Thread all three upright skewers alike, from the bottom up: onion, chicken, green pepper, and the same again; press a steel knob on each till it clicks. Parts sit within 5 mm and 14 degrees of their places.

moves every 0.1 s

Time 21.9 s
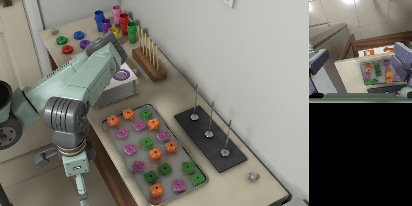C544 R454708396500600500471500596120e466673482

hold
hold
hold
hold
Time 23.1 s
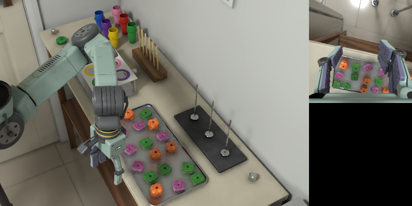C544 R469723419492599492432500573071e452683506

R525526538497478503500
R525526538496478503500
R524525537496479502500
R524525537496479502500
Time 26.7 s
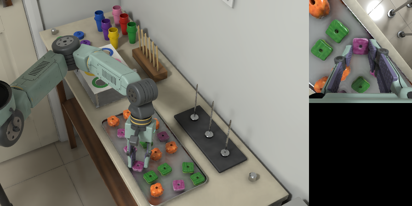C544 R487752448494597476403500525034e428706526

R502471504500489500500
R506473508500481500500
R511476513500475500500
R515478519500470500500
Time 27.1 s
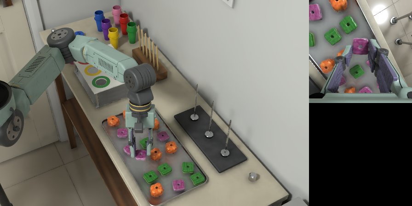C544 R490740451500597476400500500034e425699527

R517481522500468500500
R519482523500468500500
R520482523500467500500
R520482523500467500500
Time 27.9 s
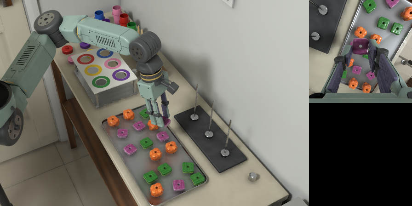C544 R506725470519597486443499418034e419682526

R521482521500467499500
R521482521500467500500
R521483521500468500500
R522483522501468500500e514491491
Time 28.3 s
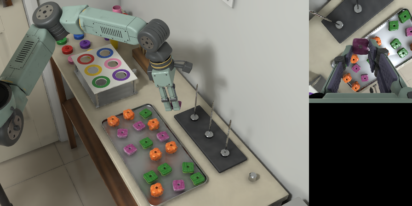C544 R515717480523597497489499401034e422673522

R522483521501468499500e517498492
R522483520500468499500e518493489
R519485518500472500500e515488487
R516486516501476500500e517496489
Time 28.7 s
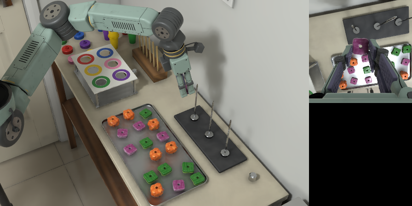C544 R524710488522597508534499406034e429670518

R511492510501484500500e514506495
R505497505
hold
R500499500501500499500
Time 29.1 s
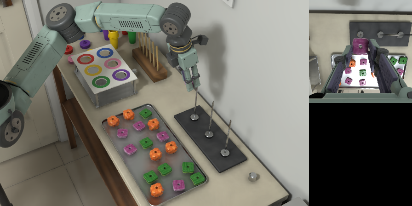C544 R527708491521597511547500412034e433671516

hold
R500500500500500500500
R504501502
R512501507
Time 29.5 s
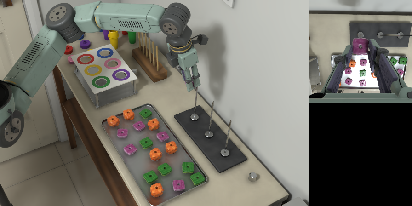C544 R528708491521597512547500412034e433671516

R515501509
R511502507
R506503503
R502504501
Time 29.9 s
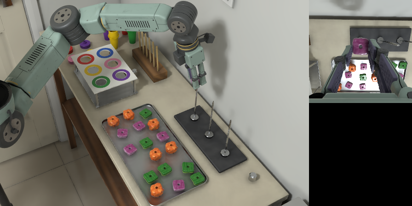C544 R532709494521597512547500412034e436672515

R501506501
R500509501
R500515500
R500523500
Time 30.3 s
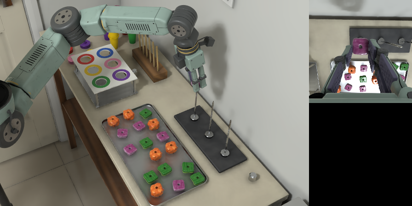C544 R533713494521597512547500412034e436674516

R500534500
R500544500
R500549500
R500550500
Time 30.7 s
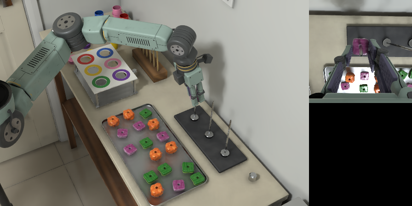C544 R533730494521597512547500412034e436682519

R499546500
R499539500
R500527500
R500514500
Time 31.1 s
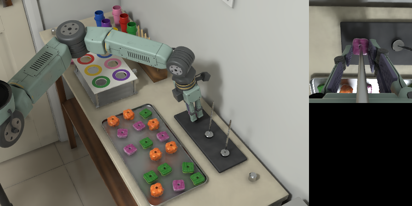C544 R533747494521597512547500412034e436689521

R500505500
R500501500
hold
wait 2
R500500500500500500510
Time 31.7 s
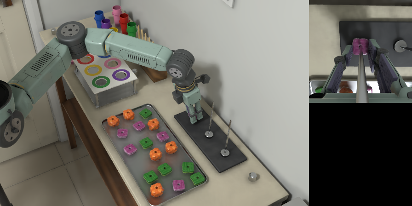C544 R533748494521597512547500412034e436690521

hold
hold
hold
hold
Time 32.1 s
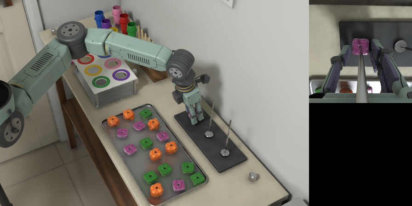C544 R533748494521597512547500412044e436690521

hold
R499490499
R497474499
R487469494
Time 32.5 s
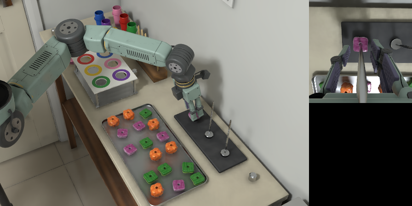C544 R532742494522597512547500412044e435688521

R472477487e483490507
R460491484
R455501488
R451508492
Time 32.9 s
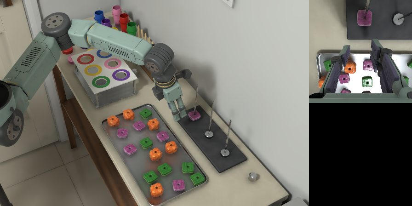C544 R515738488522597512547500412044e425685525

R452511496499499501500
R458512497
R467509498
R479506498
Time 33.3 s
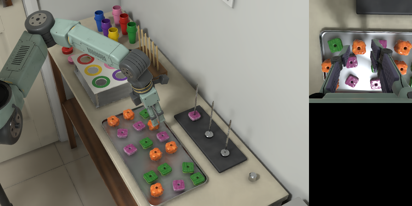C544 R498742487522597512548500412044e411685530

R491503499
hold
hold
hold
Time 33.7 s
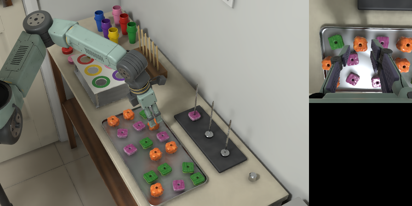C544 R497743487521597512548500412044e409686530

R500508501500502500500
R500516501
R500519501500502500500
R500516500
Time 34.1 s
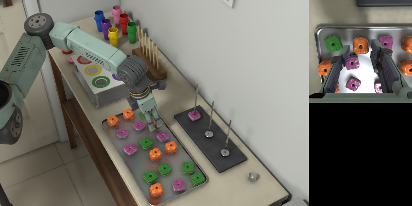C544 R497749487521597511545500411044e409688531

R500511500
R499506499
hold
R500501500
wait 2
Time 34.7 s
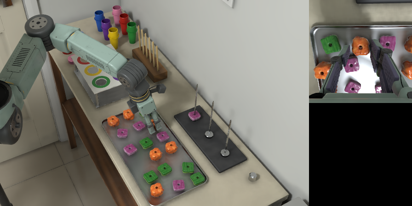C544 R497751487522597511545500411044e409690531

R500500500500500500488
hold
hold
hold
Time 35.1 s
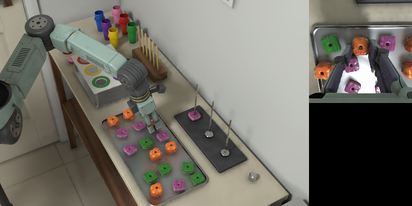C544 R497751487522597511545500411034e409690531

R500497500
R501483501
R504467501
R512459502
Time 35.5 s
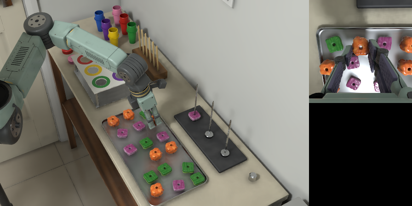C544 R497747487522597511545500411034e409687530

R521459502500499500500
R529460504
R532463504
R533463504
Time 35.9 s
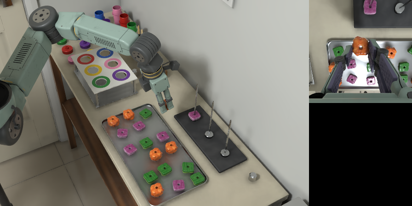C544 R509727489521597511546500411034e417679526

R532464504
R533464505501499500500
R530466504
R525471503500499499500
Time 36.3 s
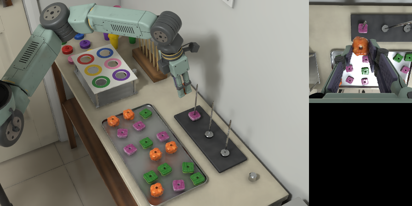C544 R521714490520597511547500412034e429672519

R517481502
R509490502
R504496501
hold
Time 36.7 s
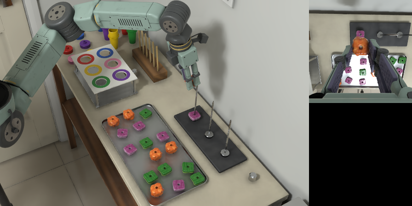C544 R527706491521597511547500412034e433670516

hold
R508501505
R515501509
R514502508
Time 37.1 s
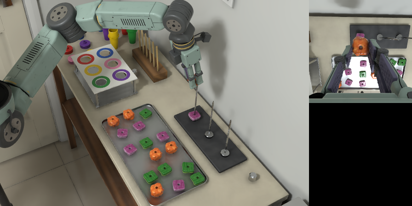C544 R530707493521597511547500412034e435670515

R509503505
R503503502
R501505501
R500507500
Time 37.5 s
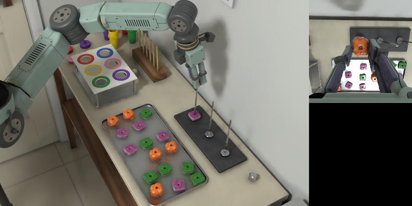C544 R533708494521597511547500412034e436671514

R500511500
R499518500
R500526500e498515507
R500536501e500520508
